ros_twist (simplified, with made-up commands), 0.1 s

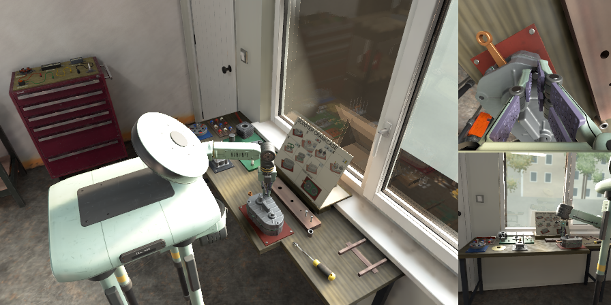R 605 210 100, 0 0 -100, 90 -44 0, 7. Base. Camera -6 -764 1209, 32 73 -60, 90 -43 -4

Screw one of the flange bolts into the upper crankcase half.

twist: {linear: {x: 0.009, y: 0.006, z: -0.001}, angular: {x: 0.01, y: 0.02, z: -2.20}}
gripper: {position: 0.000}
cmd_vel: {linear: {x: 0.000, y: 0.000}, angular: {z: 0.00}}
